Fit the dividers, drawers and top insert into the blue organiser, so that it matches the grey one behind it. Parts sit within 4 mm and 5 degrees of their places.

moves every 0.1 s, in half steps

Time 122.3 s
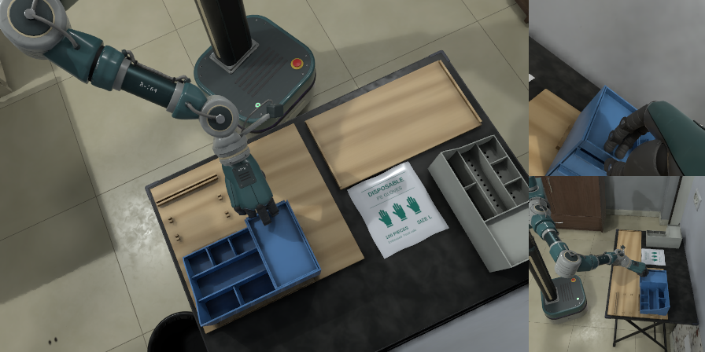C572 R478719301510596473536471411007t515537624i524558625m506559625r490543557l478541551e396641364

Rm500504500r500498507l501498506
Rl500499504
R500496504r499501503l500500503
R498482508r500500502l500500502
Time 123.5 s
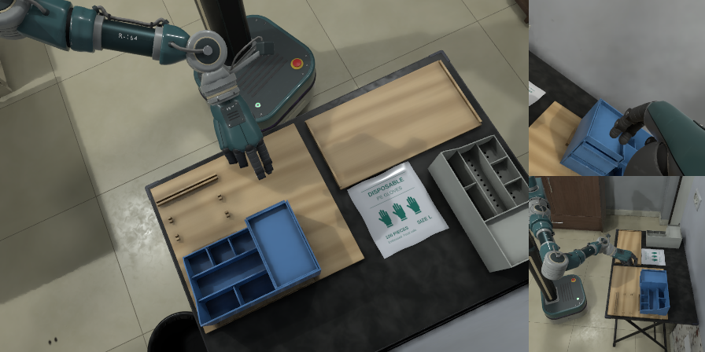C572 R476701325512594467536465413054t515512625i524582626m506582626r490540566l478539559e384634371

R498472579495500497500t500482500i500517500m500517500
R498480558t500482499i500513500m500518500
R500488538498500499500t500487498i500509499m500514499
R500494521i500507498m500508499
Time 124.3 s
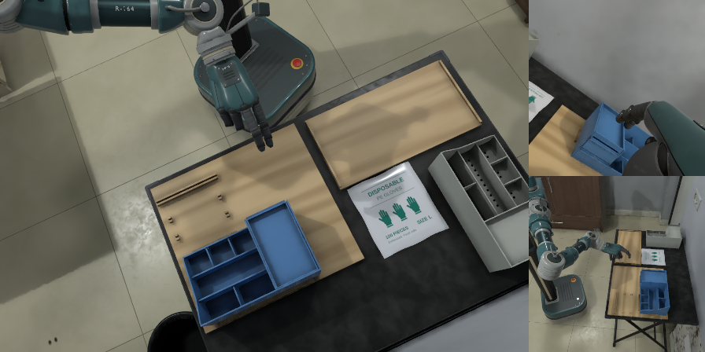C572 R475696339514592464535462414096t515488623i524606624m507606625r490540566l479539560e382634373

hold
hold
hold
hold
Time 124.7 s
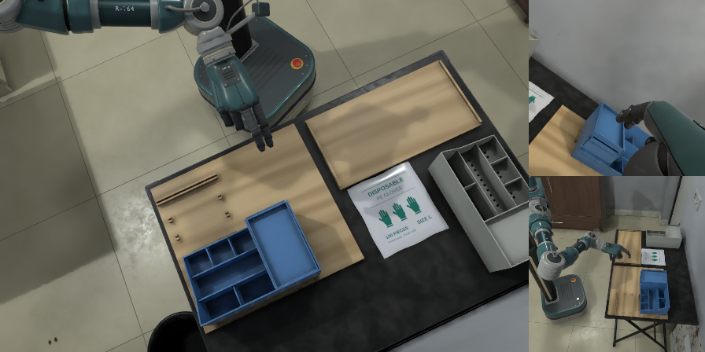C572 R475696339514592464535462414096t515488623i524606624m507606625r490540566l479539560e382634373

hold
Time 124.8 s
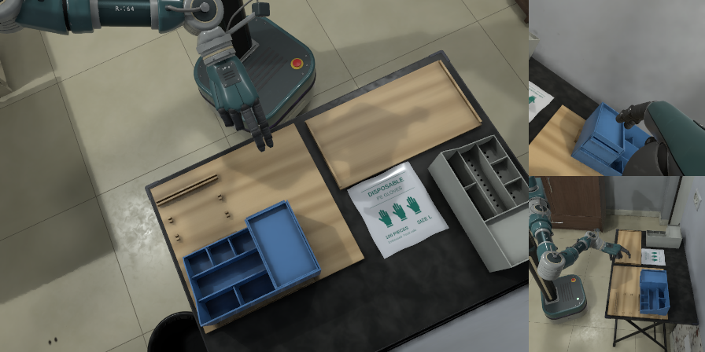C572 R475696339514592464535462414096t515488623i524606624m507606625r490540566l479539560e382634373

hold
hold
hold
hold
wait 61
done
